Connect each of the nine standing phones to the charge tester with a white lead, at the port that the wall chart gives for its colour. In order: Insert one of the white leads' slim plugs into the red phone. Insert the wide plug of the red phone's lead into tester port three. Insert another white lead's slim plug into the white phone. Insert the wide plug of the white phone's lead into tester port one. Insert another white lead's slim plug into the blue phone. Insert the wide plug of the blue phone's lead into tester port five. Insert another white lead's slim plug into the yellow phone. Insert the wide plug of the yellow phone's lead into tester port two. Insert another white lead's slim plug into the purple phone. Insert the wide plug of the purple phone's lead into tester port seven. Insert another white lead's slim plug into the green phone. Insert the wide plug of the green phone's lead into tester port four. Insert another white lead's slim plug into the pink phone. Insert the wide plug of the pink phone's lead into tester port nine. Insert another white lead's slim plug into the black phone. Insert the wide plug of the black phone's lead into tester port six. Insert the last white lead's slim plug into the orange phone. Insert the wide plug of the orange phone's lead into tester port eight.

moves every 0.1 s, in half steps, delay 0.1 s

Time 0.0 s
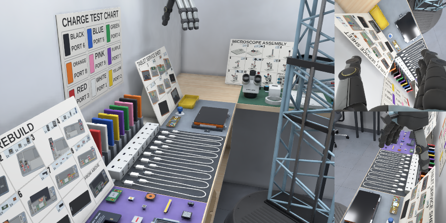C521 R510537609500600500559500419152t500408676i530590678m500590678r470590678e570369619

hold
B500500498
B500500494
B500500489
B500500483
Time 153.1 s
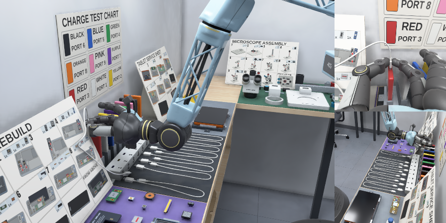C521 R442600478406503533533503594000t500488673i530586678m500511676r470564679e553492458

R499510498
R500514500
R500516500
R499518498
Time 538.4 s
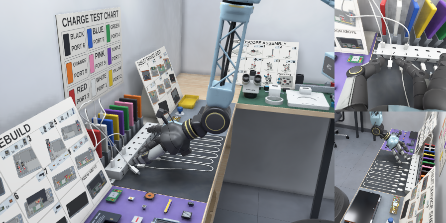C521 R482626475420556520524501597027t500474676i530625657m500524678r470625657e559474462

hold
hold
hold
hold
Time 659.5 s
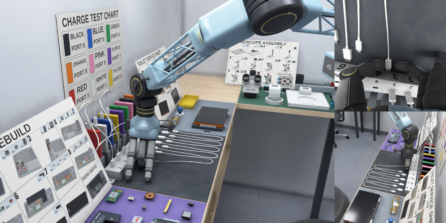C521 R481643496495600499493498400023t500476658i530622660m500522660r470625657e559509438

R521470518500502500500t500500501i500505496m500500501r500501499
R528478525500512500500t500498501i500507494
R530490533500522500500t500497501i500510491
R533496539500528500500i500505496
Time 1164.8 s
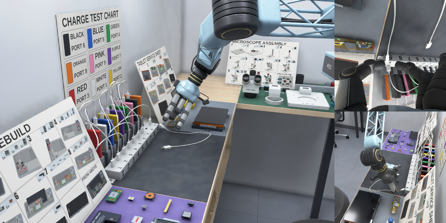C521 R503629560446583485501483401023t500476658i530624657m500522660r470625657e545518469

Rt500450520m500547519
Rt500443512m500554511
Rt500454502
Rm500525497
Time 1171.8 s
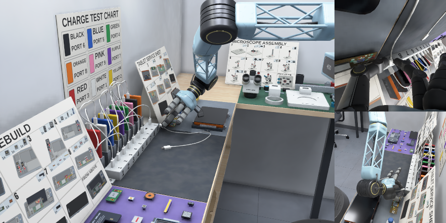C521 R498637564435558451518449416013t500483675i530625657m500519678r470624657e540526506

R495504496
hold
hold
R500500500
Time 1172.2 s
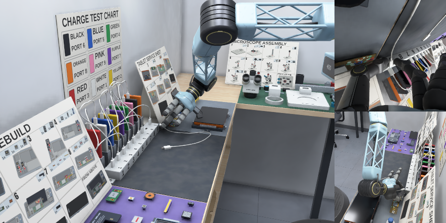C521 R497638563435558451517449416013t500483675i530625657m500519678r470624657e540526505

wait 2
Rt500501500m500498500
Rt500504500m500495500
hold
Rt500499500m500499499
Rt500508496i500496504m500484493r500497503
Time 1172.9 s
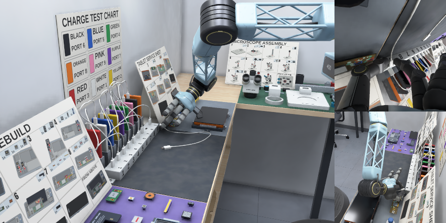C521 R497638563435558451517449416010t500484676i530625657m500518679r470624657e540526505

Rt500517492i500493506m500471485r500493506
Rt500524488i500493506m500463480
Rt500522489i500492506m500465481r500492506
R499498498t500521489i500492506m500470483r500492506
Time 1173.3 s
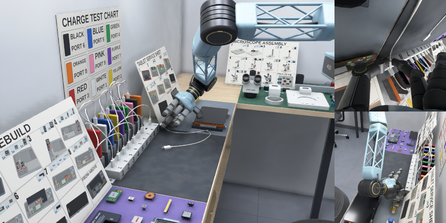C521 R497638563435558451517449416000t500487674i530619662m500511676r470619662e540526505

Ri500492506r500492506
Ri500492505r500492505
Ri500492505r500492505
Ri500492505r500492505
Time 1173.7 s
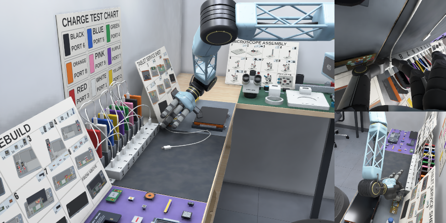C521 R497638563435559451517449416000t500488674i530610668m500511676r470610668e540526505

Ri500492505m500470484r500492505
R501498497i500492504r500493504
R501494497
R502486496
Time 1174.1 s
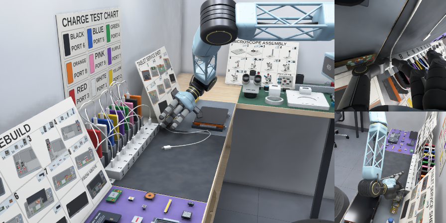C521 R497638563435559451517449416000t500488674i530601674m500511676r470601674e540526505

R505476497i500496501
R510468497
R514462497
R515460494e501474486
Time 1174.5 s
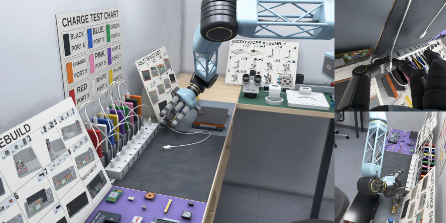C521 R498633562435559451517449416000t500488673i530595676m500512676r470599675e540523504

R510474497e500486488
hold
R501502502500500500500
hold
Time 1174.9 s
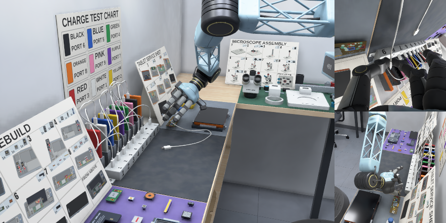C521 R500627561435559451517449416000t500489673i530594676m500512676r470599675e540519502

hold
hold
R504482500490512487500
R508466498481522474500
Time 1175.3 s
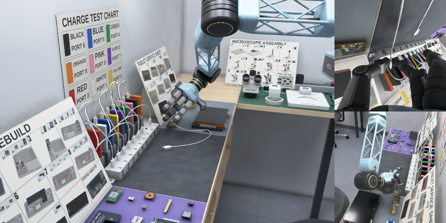C521 R500628562435559452517449416000t500489673i530594676m500512676r470599675e540519502

R509456495476528470500
R506462494476530470500
R503462494475530473500
R502462495476530474500e509452488
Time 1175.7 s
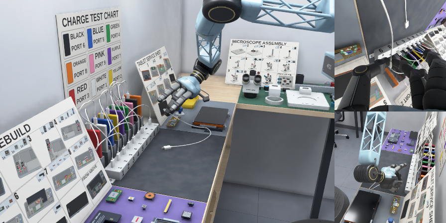C521 R502620561438564454490435424000t500489673i530594676m500512676r470599675e542507500

R500462496475530475500
R497464495474530478500
R496468498473532481500
R496468498471534482500
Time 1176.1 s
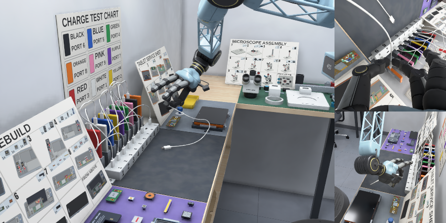C521 R502612560439566456462427443000t500489673i530594676m500512676r470599675e544496499

R494470497472534483500
R492472498472532486500e511464507
R491474496470532487500e511468507
R492476498471534489500e512466509
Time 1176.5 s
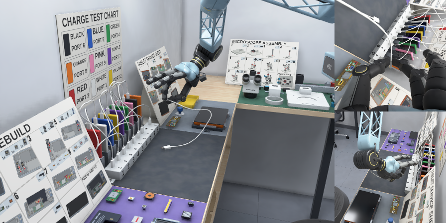C521 R501606559436564457442424472000t500489673i530594676m500512676r470599675e547487500

R490476499470534492500e513464511
R489478497468534493500e512466514
R488482500469534494500e512468514
R490482499470534496500e512470514
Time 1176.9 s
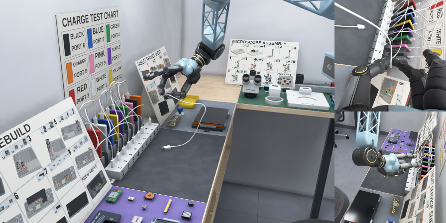C521 R498601559430560460433426506000t500489673i530594676m500512676r470599675e549480503

R489482497469534497500e512472514
R487484498468536500500e512474514
R488488500469536502500
R488488500467534503500
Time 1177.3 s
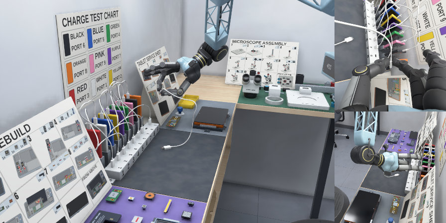C521 R496597559422553466438433541000t500489673i530594676m500512676r470599675e552474506

R487488498468534504500
R487492498469534506500
R487492498470534508500e506490510
R487494498469534511500e503494510
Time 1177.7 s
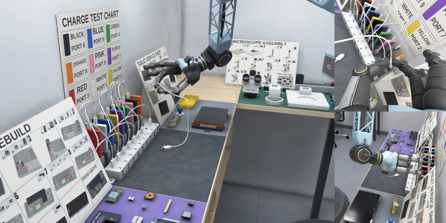C521 R493595559413543476454445570000t500489673i530594676m500512676r470599675e554469510

R487496498470534512500e502496512
R488496500471534514500e502498512
R486496499472534516500e500502512
R487498498472534516500e498506508
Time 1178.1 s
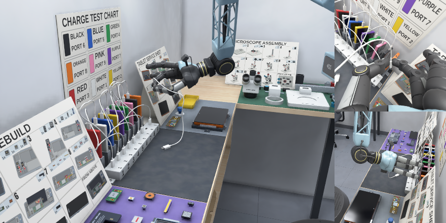C521 R490593559406532491478461589000t500489673i530594676m500512676r470599675e555468513

R487500498471534518500e495510507
R486500499473534522500e492516507
R486502499476534523500t500520490m500468481r500499500
R486504499477534524500
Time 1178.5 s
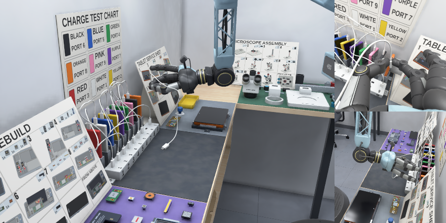C521 R487592559402519510506480598000t500489673i530594676m500512676r470599675e554470515

R486502499478534526500
R486504499482532524500r500497501
R492504498490520515500
R497500499497508506500
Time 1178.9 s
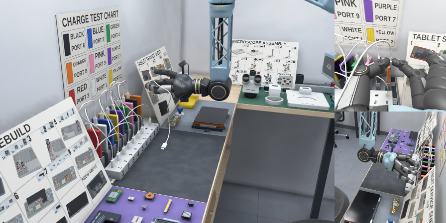C521 R484593560405505532532499595000t500489673i530594676m500512676r470597675e552476516

hold
hold
hold
Ri500496501r500498500
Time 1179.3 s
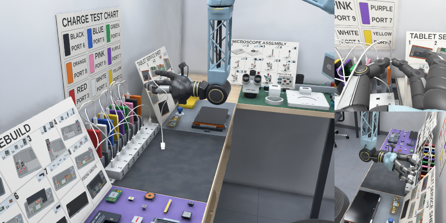C521 R483593560406503535535502594000t500489673i530594676m500512676r470595676e552477517

Ri500485506r500488504
Ri500484506r500484506
Ri500484505r500484505
Ri500484504r500484504
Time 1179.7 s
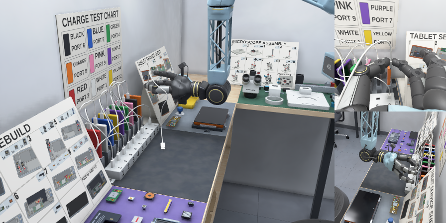C521 R483593559406503535535502594000t500489673i530584680m500512676r470586679e552477517

Ri500484503r500484504
Ri500484503r500484503
Ri500484502r500484502
Ri500484501r500484502
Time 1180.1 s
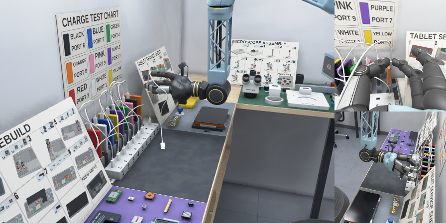C521 R483593559406503535535502594000t500489673i530565684m500512676r470567684e552477517

hold
hold
Ri500498499r500501498
Ri500485499r500486499
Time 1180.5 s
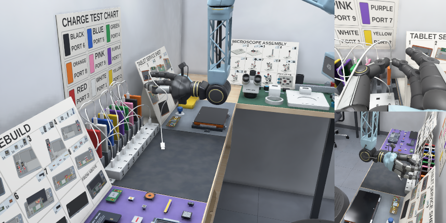C521 R483593559406503535535502594000t500489673i530550685m500512676r470552686e552477517

Ri500485499r500485499
Ri500485499r500484499
Ri500491498r500489498
Ri500494498r500493498
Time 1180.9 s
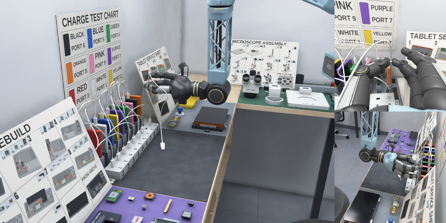C521 R483593559406503535535502594000t500489673i530536684m500512676r470538685e552477517

Ri500495498r500494498
hold
hold
Ri500496498r500495498
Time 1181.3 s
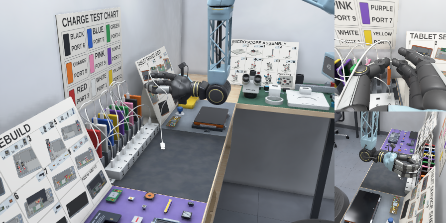C521 R483593559406503535535502594000t500489673i530529682m500512676r470530682e552477517

hold
Ri500496498r500496498
Ri500496498r500496497
Ri500497498
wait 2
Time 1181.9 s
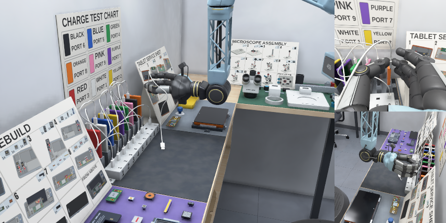C521 R483593559406503535535502594000t500489673i530522678m500512676r470523678e552477517

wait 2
R460500511e497506495
R425500522
R424500520
R449500515
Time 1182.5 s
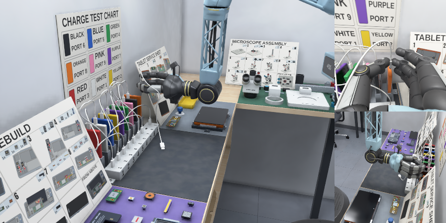C521 R473593562406502535535502594000t500489673i530522678m500512676r470523678e551478516

R468498509
R478498506
hold
hold
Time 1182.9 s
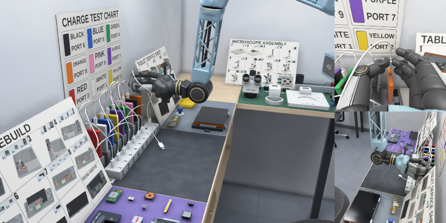C521 R467593564406503535535502594000t500489673i530522678m500512676r470523678e551480517

R500500500
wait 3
R501508502
R499516503499498498500
R499520503499496498500
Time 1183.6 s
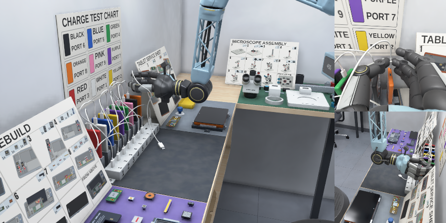C521 R467594564406503535535502594000t500489673i530522678m500512676r470523678e550480518

R499518503499496498500
hold
R500504500
hold
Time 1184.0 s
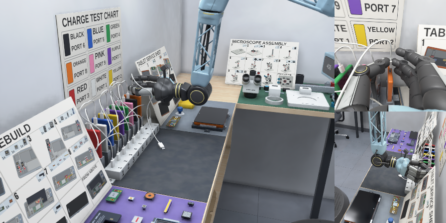C521 R466597565406504533533502594000t500489673i530522678m500512676r470523678e550483519

hold
hold
R503502498499500498500
R505506497498500497500
R503508498
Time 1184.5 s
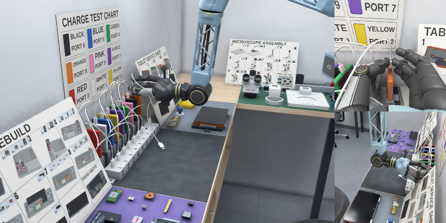C521 R467598565406505533533502594000t500489673i530522678m500512676r470523678e550483519

R500506500
hold
hold
hold
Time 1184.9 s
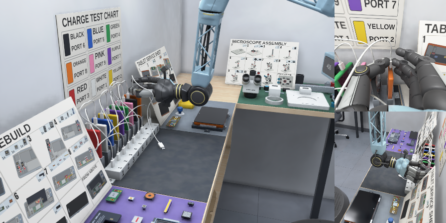C521 R467599564406506533533502594000t500489673i530522678m500512676r470523678e550483519

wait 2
R500502500
R498504501
R497504502
R497504502
hold
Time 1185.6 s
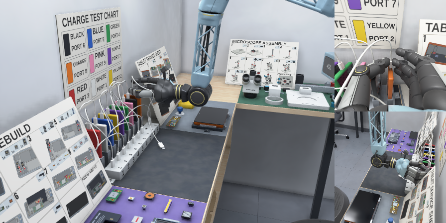C521 R466600565406506533533502594000t500489673i530522678m500512676r470523678e549484519

R499502498
hold
hold
R500502500
